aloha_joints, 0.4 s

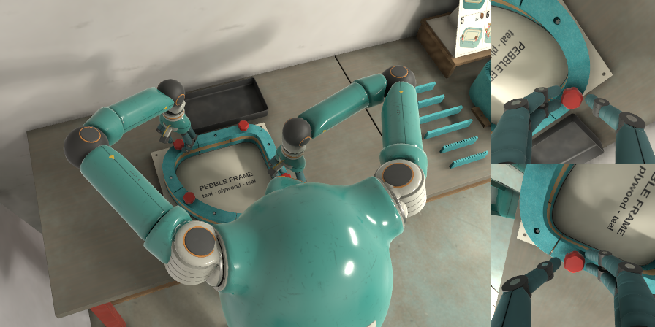R joints 85 51 -78 137 -100 85 -103, 280 -98 98, 1 0 -100, 89 45 1, 36, tips 0 -27 146, 12 26 147, -12 26 147. L joints 100 55 -97 94 -82 69 106, 494 165 96, 0 0 -100, 67 74 0, 36, tips 0 27 145, 12 -26 147, -12 -26 147. Torso joints 474. Base. Camera -313 289 1325, 47 -20 -86, -33 -94 4
[1.750, 0.952, -1.686, 1.648, -1.423, 1.202, 1.853, 0.28, 0.000, 0.027, 0.145, 0.012, -0.026, 0.147, -0.012, -0.026, 0.147, 1.488, 0.896, -1.356, 2.388, -1.746, 1.487, -1.802, 0.29, 0.000, -0.027, 0.146, 0.012, 0.026, 0.147, -0.012, 0.026, 0.147, 0.474, 0.000, 0.000, 0.000]

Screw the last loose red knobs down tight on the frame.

[1.794, 0.954, -1.741, 1.656, -1.390, 1.171, 2.780, 0.28, 0.000, 0.026, 0.145, 0.012, -0.026, 0.147, -0.012, -0.026, 0.147, 1.548, 0.909, -1.412, 2.390, -1.731, 1.439, -2.714, 0.29, 0.000, -0.027, 0.146, 0.012, 0.025, 0.147, -0.012, 0.026, 0.147, 0.473, 0.000, 0.000, 0.000]
